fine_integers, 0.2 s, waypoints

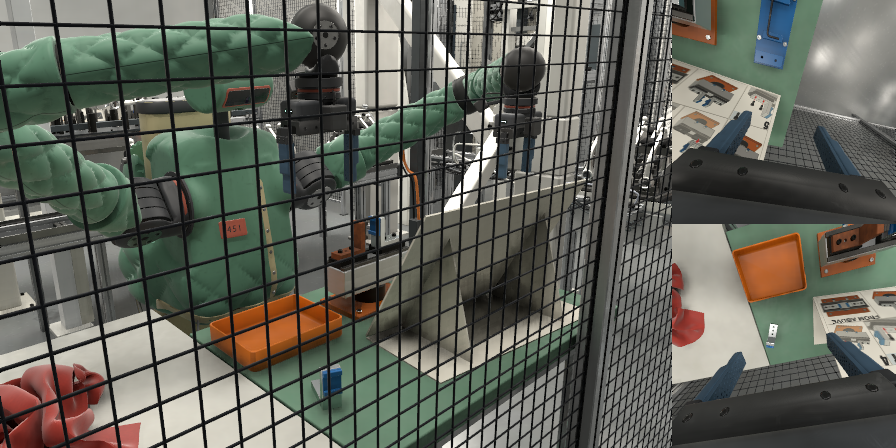R 623 -152 1137, 0 0 -100, 0 100 0, 110. L 628 381 1079, -2 0 -100, 0 100 0, 85. Camera 1281 -689 1310, -73 63 -28, 66 75 -2
62334,-15198,113734,-6,-31389,39,11000,62785,38079,107897,4,-31240,1,8469

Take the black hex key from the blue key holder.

62314,-15217,113759,-10,-31401,21,11000,59589,36525,104824,3,-30707,-21,5969
